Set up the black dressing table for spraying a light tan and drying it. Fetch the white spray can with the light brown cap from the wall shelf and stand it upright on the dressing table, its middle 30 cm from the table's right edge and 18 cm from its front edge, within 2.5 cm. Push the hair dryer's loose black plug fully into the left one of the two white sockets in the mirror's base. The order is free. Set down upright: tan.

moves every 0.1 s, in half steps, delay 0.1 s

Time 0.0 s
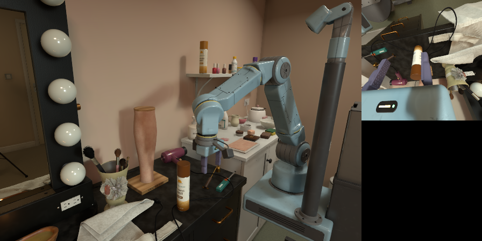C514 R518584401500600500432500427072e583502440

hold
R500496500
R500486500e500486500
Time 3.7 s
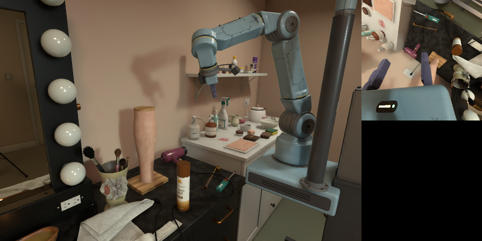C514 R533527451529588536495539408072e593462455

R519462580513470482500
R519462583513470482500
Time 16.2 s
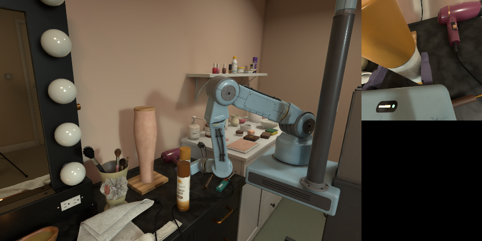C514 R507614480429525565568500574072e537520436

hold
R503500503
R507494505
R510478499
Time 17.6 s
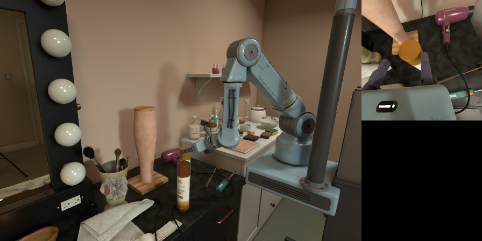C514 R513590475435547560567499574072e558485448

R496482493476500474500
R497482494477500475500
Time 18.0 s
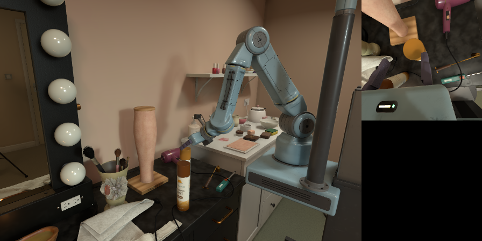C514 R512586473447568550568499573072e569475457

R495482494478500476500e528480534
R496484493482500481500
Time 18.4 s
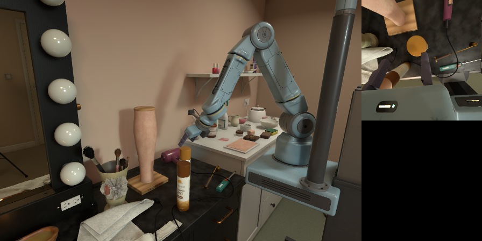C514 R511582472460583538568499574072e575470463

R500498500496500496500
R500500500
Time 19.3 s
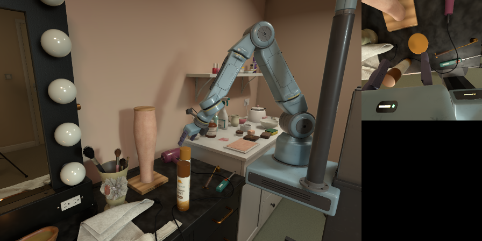C514 R511581471463587534567500574072e575470464

B500547500
B500555500
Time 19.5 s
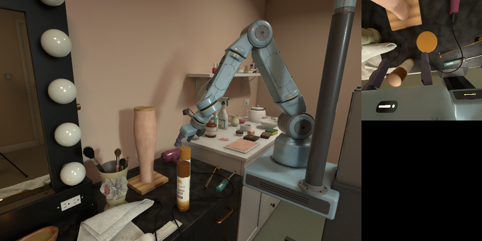C514 R506581465463587534567500574072e570470459

B500558500
B500560500
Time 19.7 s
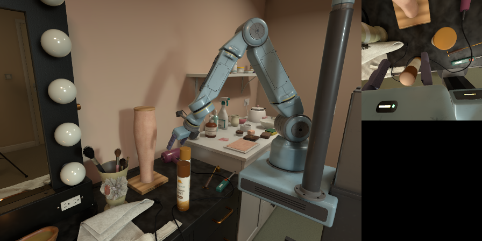C514 R497581457463587534567500574072e562470450

B500558500
B500553500
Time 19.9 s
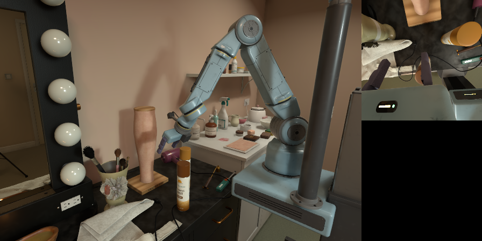C514 R489581447463587534567500574072e553470441

B500544500
B501533500
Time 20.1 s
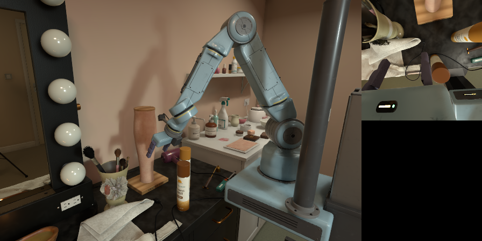C514 R480581438463587534567500574072e545470432

B501522500
hold
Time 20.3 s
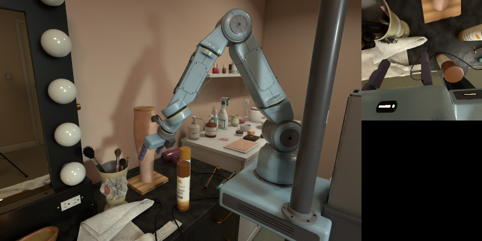C514 R475581432463586534567500574072e539470426

hold
hold
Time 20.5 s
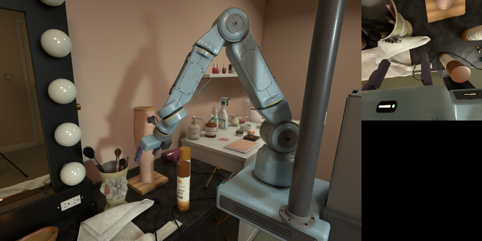C514 R473581430463587534567500574072e538470424

hold
hold
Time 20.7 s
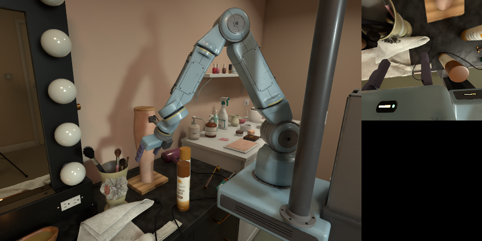C514 R473581431463587534567500574072e538470425

hold
R501512504497498497460
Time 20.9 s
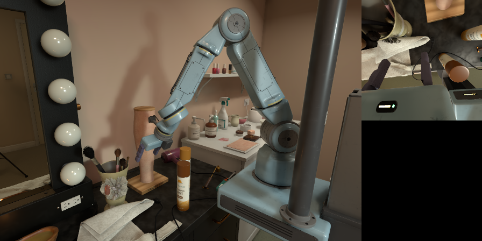C514 R473581431463586534567500574072e538470425

R502528509495498491460
R505550514489496483460
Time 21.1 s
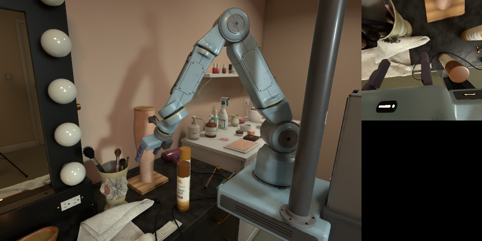C514 R474582431463587533567500574070e538470425

R505566517485494478500
R506578521483494475500
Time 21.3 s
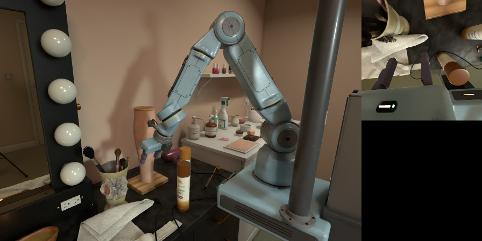C514 R474587433468590530566499575048e534472428

R506584524483492472500
R507584526483492472500
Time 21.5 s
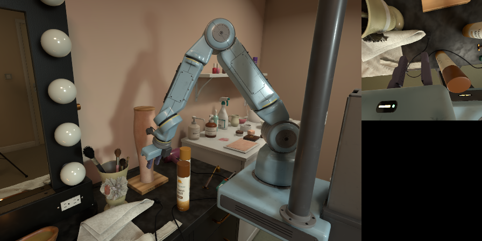C514 R475595435477594523564497577030e528477434

R510584526483492472500
R507584526481492471500
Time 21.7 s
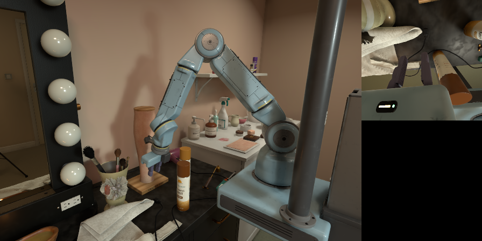C514 R475605438486598516561496579030e522484442

R503580524481494471500
R500572524483494475500
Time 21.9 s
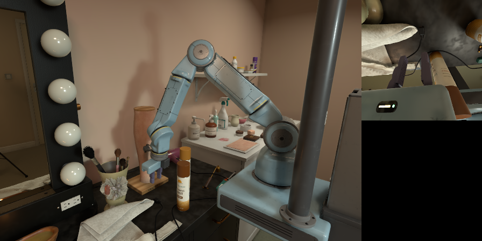C514 R476614440496599509558495581030e516492452

R495562521485494478500
R489554521487494480500
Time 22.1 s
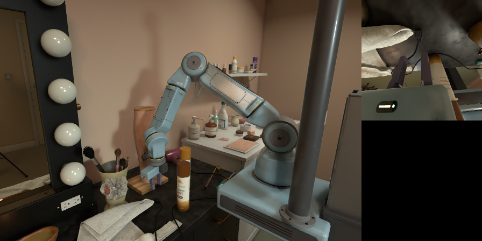C514 R476622443506600503556494582030e512502461

R485550522488494481500
R488538517491496487500
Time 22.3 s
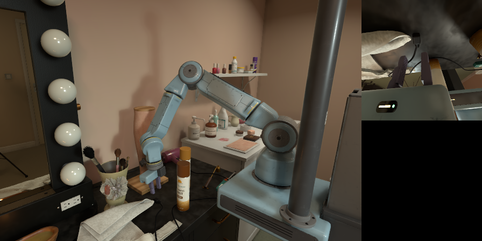C514 R475628445514599498554494584030e510510467

R493524510495498491500
R497512506496498496500
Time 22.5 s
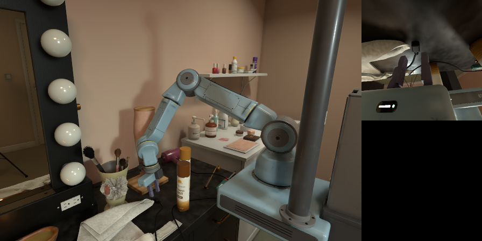C514 R474633447520598494552495585030e508517471

R497506503
R500500500500500500500
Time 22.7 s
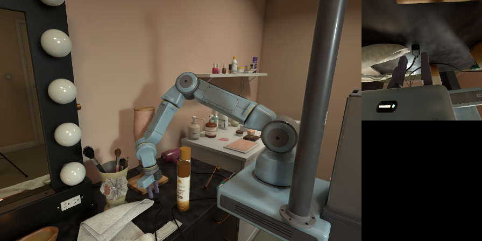C514 R474634448522597493552495585030e508520472

hold
R500502500500502500496
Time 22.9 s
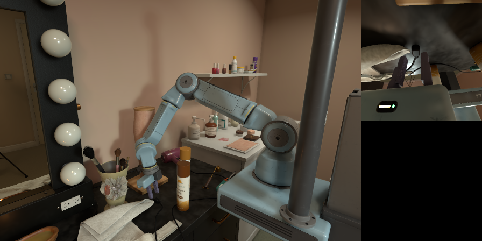C514 R474634448522597492552495586030e508520472

R503508500500504500500
R504514499501508499500
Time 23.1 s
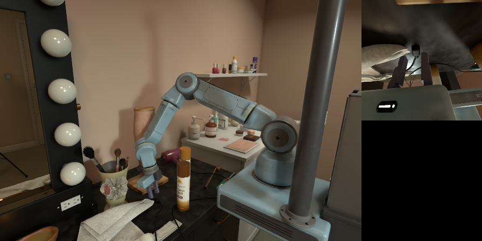C514 R474634448522597492552495585030e508520472

R504518499501508499500
R501520499500506500500
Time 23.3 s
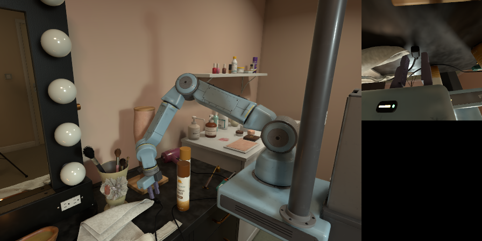C514 R474636448522597492554494584026e507521472

R501518499
R500516500
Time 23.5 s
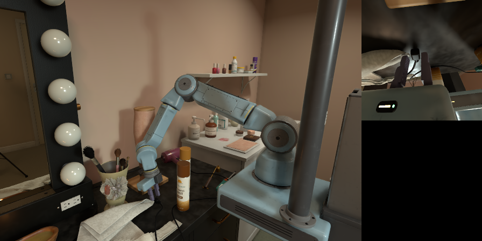C514 R474638448522597492556494582026e507522472

R497510497
R496506496
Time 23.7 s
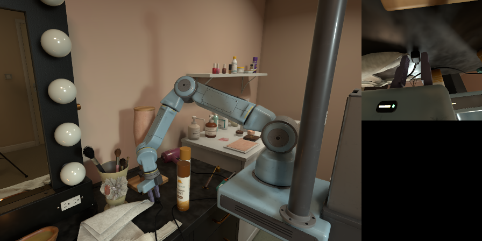C514 R474640447522597492557494582026e506524472

hold
hold
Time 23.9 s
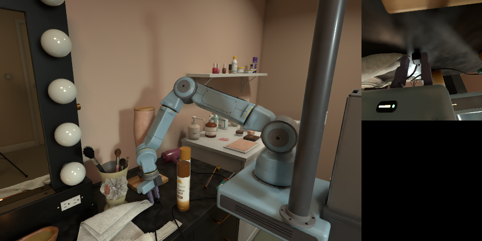C514 R474640447522597492557494582026e506524472

R501500499500500500473
hold
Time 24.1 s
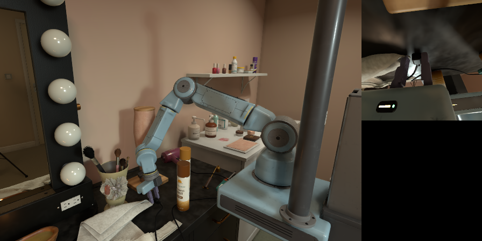C514 R474640447522597492557494582026e506524472

hold
hold
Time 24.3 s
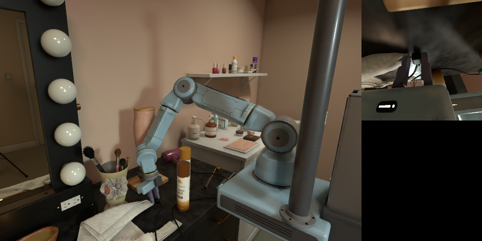C514 R474640447522597492557494582021e506524472

hold
hold
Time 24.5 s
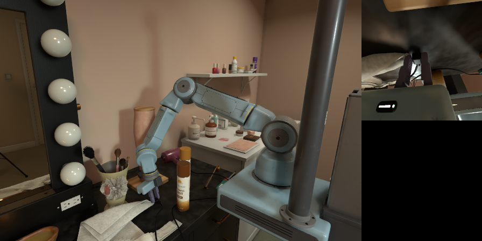C514 R474640447522597492557494582020e506524472

hold
hold
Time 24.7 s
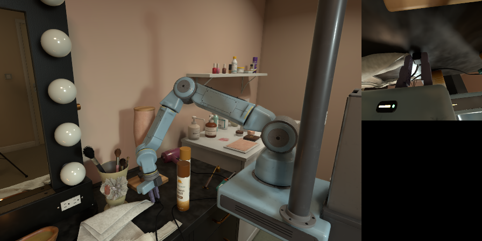C514 R474640447522597492557494582019e506524472

R500498500
R503484497
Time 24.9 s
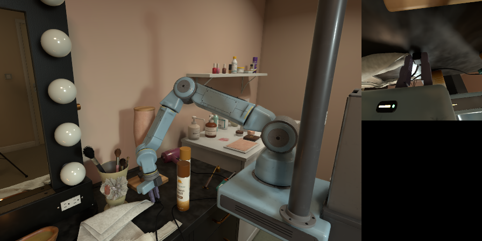C514 R474640447522597491557495582019e506524472

R507468493
R512464489
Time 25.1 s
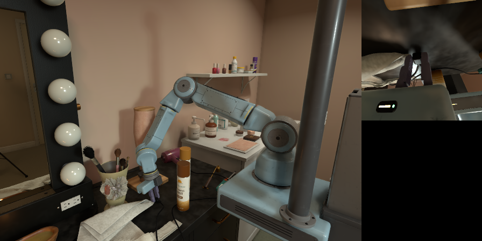C514 R474639447522597492557494582018e506523472

R515470486
R510484490
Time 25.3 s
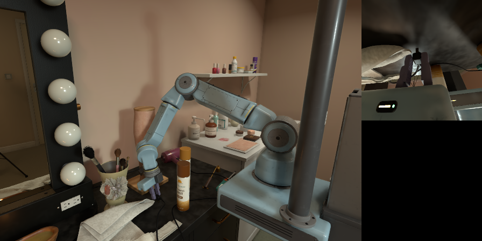C514 R475635445522597492557494582018e507519471

R504494496
hold
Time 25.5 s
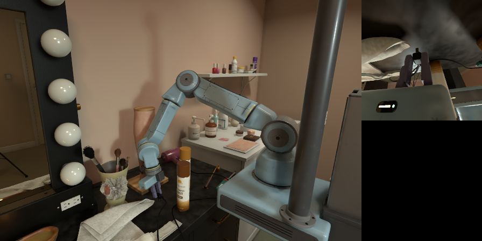C514 R477633444522597492557494582018e508517471

hold
R498494491504502504500
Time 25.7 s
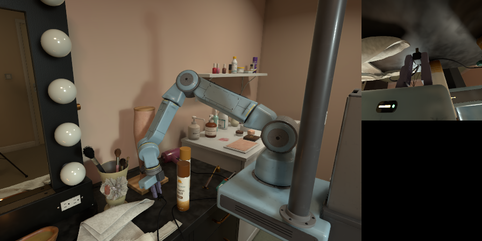C514 R477633444522597492557494582018e508517471

R496488481508504512500
R494480470512504519500
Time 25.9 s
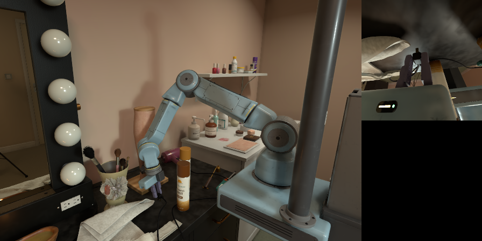C514 R477633444521598492557494582018e508516470

R493474463516504523500
R492470456520506528500
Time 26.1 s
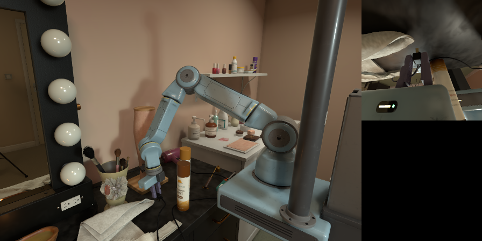C514 R476631441514599497559495581018e508512464

R490468454519506529500
R489470456517506528500
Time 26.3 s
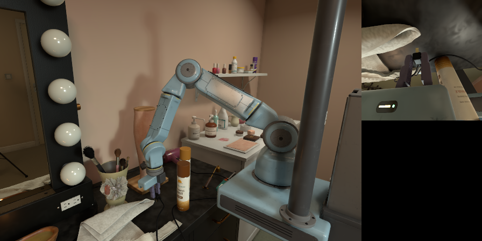C514 R475628436504600504561495579018e507505453

R489472461516506526500e508460379
R486474461517506525500e510472393
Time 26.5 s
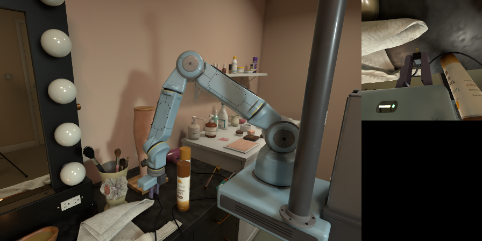C514 R474624431493599510563496577018e508499439

R483478461517506525500e513482393
R478480458517504525500e514490394
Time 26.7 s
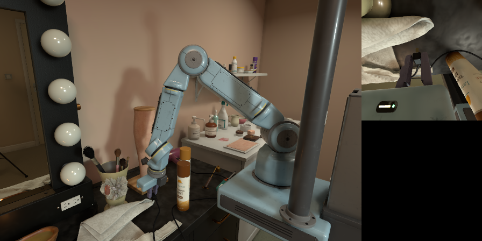C514 R472621427484597517565497576018e509495427

R468478453519504526500
R461478449523504528500
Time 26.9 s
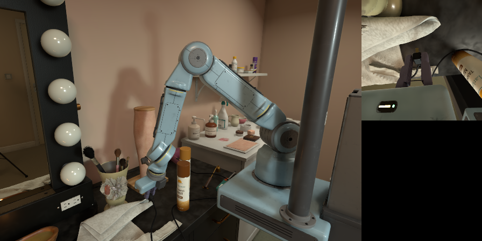C514 R470619422476594523566498575018e510494416

R454482447524504529500
R447486446524502529500
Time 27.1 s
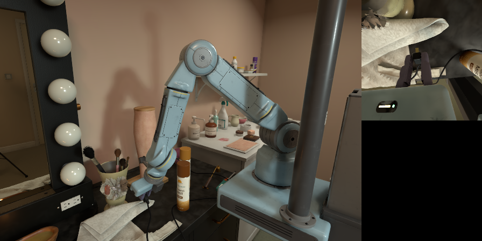C514 R466617417467589531567499574018e511495407

R440488447524500529500
R437490447524500526500
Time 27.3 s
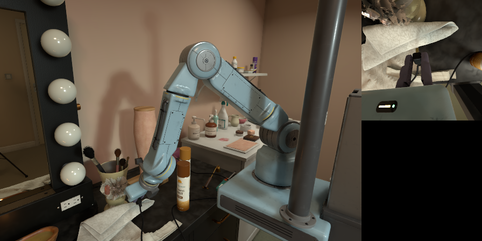C514 R460615411458582539568500573018e512497399

R434492446526500528500
R433494451526500528500
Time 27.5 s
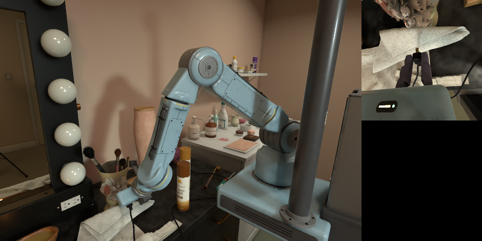C514 R453614406450573546568500573018e511502390

R430496456524500529500
R425500466524500529500
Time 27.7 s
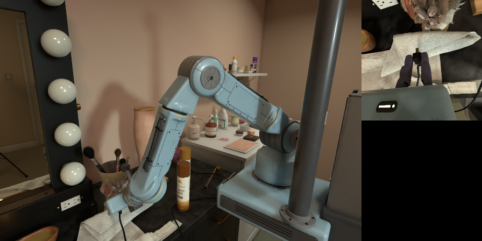C514 R446613400443563553568500573018e511508382

R417508478523500528500
R413514491523500528500
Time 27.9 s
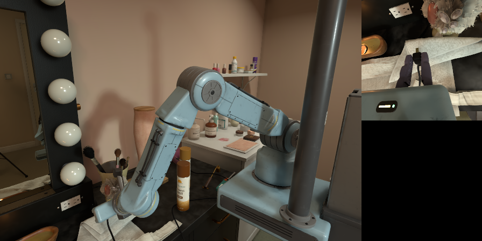C514 R438613396437551558568501573018e510516376

R409522508522500526500
R410526518520500525500
